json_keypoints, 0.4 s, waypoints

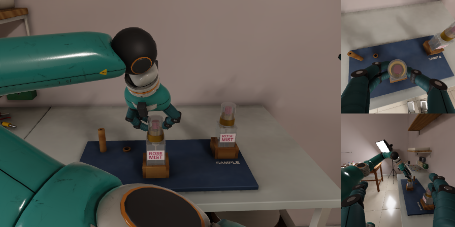R 454 -85 322, -14 99 -7, 99 14 2, 126, tips 0 -75 146, 12 74 147, -12 74 147. L 501 302 146, 57 -3 -82, -7 -100 -1, 28, tips 0 22 144, 12 -23 146, -12 -22 145. Base. Camera -45 196 430, 90 12 -42, 14 -99 2
{"right": {"points": [471.2, -203.4, 330.1, 382.0, -95.4, 320.2, 526.5, -74.5, 323.6], "thumb": [0.0, -74.9, 145.6], "index": [11.5, 73.6, 146.7], "middle": [-11.5, 73.6, 146.7]}, "left": {"points": [432.4, 306.0, 244.6, 499.2, 278.2, 146.0, 502.5, 325.8, 146.3], "thumb": [0.0, 22.1, 143.7], "index": [11.5, -23.0, 145.8], "middle": [-11.5, -22.3, 145.2]}, "base": [0.0, 0.0, 0.000]}

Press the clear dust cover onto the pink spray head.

{"right": {"points": [473.0, -202.5, 330.0, 383.8, -94.4, 320.1, 528.3, -73.5, 323.4]}, "left": {"points": [436.2, 305.9, 245.9, 501.3, 278.3, 146.0, 504.4, 326.3, 146.3], "thumb": [0.0, 24.2, 143.9], "index": [11.5, -24.6, 146.0], "middle": [-11.5, -23.9, 145.5]}, "base": [-0.2, -0.1, 0.000]}
